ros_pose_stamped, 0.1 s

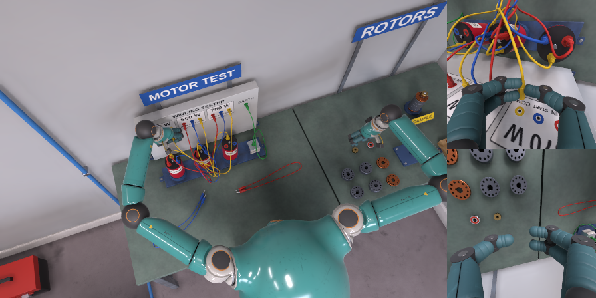R 393 -466 192, 9 20 -98, 0 98 20, 23, tips 0 -20 129, 12 19 131, -12 19 130. L 628 263 238, 20 -33 -92, 0 94 -34, 4, tips 0 12 131, 12 -7 130, -12 -10 132. Base. Camera -91 204 1548, 42 -8 -90, -30 -95 -5
right_pose: {position: {x: 0.3926, y: -0.4660, z: 0.1919}, orientation: {x: 0.007, y: 0.994, z: 0.099, w: 0.047}}
right_gripper: {position: 0.0225}
right_thumb: {thumb_x: 0.0000, thumb_y: -0.0204, thumb_z: 0.1293}
right_index: {index_x: 0.0115, index_y: 0.0194, index_z: 0.1307}
right_middle: {middle_x: -0.0115, middle_y: 0.0190, middle_z: 0.1304}
left_pose: {position: {x: 0.6279, y: 0.2631, z: 0.2384}, orientation: {x: -0.019, y: 0.980, z: -0.172, w: 0.099}}
left_gripper: {position: 0.0037}
left_thumb: {thumb_x: 0.0000, thumb_y: 0.0124, thumb_z: 0.1305}
left_index: {index_x: 0.0115, index_y: -0.0069, index_z: 0.1304}
left_middle: {middle_x: -0.0115, middle_y: -0.0098, middle_z: 0.1319}
base: {forward: 0.0000, left: 0.0000, turn_left: 0.000}

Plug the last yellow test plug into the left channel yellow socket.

right_pose: {position: {x: 0.3927, y: -0.4659, z: 0.1917}, orientation: {x: 0.007, y: 0.994, z: 0.099, w: 0.047}}
right_gripper: {position: 0.0227}
right_thumb: {thumb_x: 0.0000, thumb_y: -0.0210, thumb_z: 0.1292}
right_index: {index_x: 0.0115, index_y: 0.0191, index_z: 0.1309}
right_middle: {middle_x: -0.0115, middle_y: 0.0191, middle_z: 0.1303}
left_pose: {position: {x: 0.6379, y: 0.2624, z: 0.2405}, orientation: {x: -0.023, y: 0.979, z: -0.173, w: 0.105}}
left_gripper: {position: 0.0000}
left_thumb: {thumb_x: 0.0000, thumb_y: -0.0057, thumb_z: 0.1175}
left_index: {index_x: 0.0115, index_y: 0.0060, index_z: 0.1223}
left_middle: {middle_x: -0.0115, middle_y: 0.0072, middle_z: 0.1218}
